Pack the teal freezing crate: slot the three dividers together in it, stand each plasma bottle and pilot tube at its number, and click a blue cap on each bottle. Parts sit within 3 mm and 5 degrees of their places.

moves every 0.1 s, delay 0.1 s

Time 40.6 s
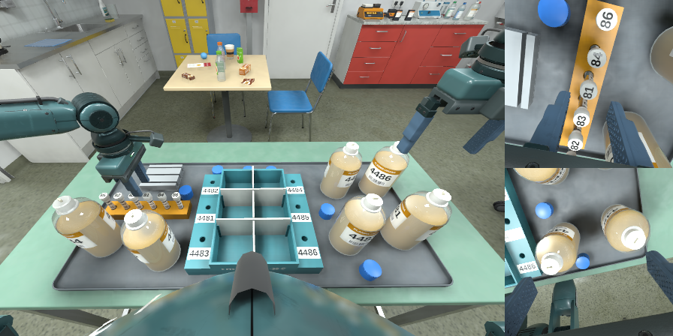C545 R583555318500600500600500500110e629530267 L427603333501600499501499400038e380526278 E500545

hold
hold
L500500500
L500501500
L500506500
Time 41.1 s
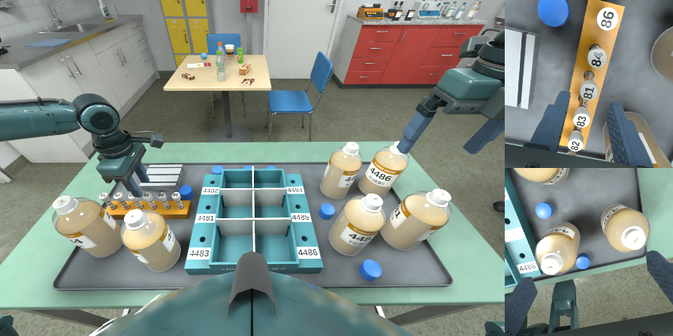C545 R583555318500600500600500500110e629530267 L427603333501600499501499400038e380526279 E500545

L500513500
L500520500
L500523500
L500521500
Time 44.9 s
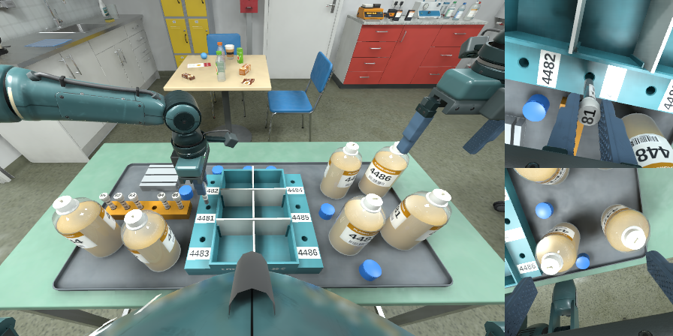C545 R583555318500600500600500500110e629530267 L469601331501600499501499400020e404521300 E500545

L500510500
L500513500
L500518500
L500523500
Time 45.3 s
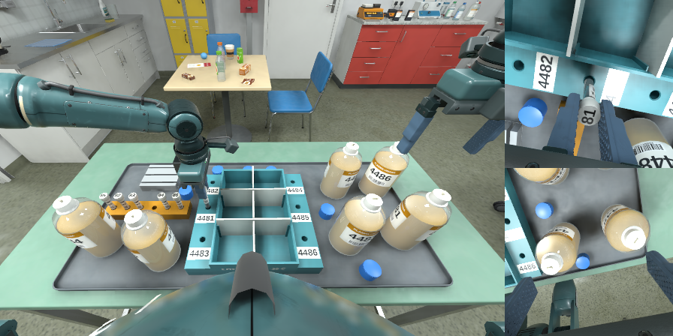C545 R583555318500600500600500500110e629530267 L469606330501600499501499400020e405523301 E500545

L500523500
L500517500
L500509500e501501501
hold
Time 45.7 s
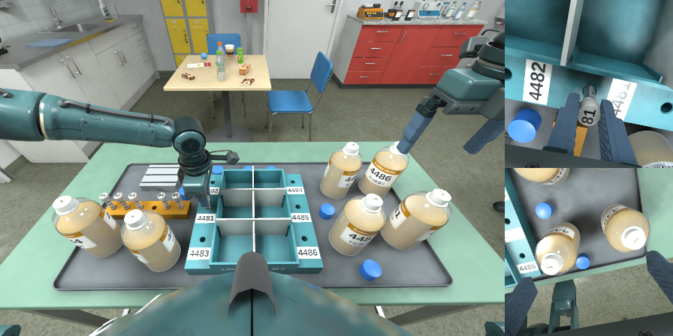C545 R583555318500600500600500500110e629530267 L469614330501600499501499400020e406528302 E500545

L500501500
hold
hold
L500501500500500500518
hold
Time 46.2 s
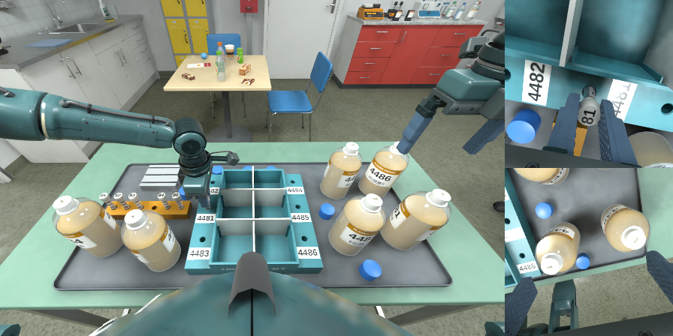C545 R583556318500600500600500500110e629530267 L469614330500600499501499400020e406528303 E500545

hold
hold
hold
hold
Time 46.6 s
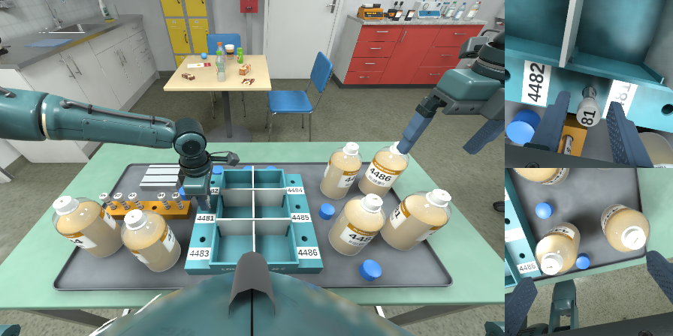C545 R583556318500600500600500500110e629530267 L469614330500600499501499400038e406528303 E500545

L500495500
L500487500
L498478500
L494471500500499500500
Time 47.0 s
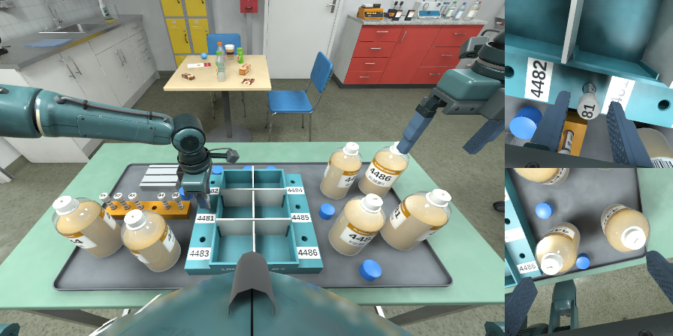C545 R583556318500600500600500500110e629530267 L469611330501600499501499400038e406527302 E500545

L482471501500497501500
L465476502500495503500e477486481
L452484502499493504500e473490477
L445490503499492504500e471497475
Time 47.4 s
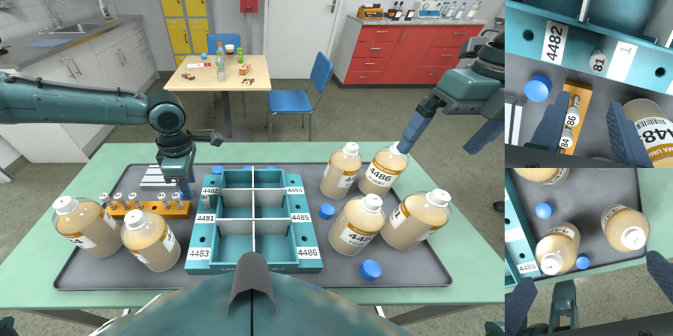C545 R583556318500600500600500500110e629530267 L458599331498600499507499400038e399521296 E500545

L442494503499491505500e472500474
L442497503499491505500e475502475
L444501503499491505500e478505477
L447507502499492505500e482506480
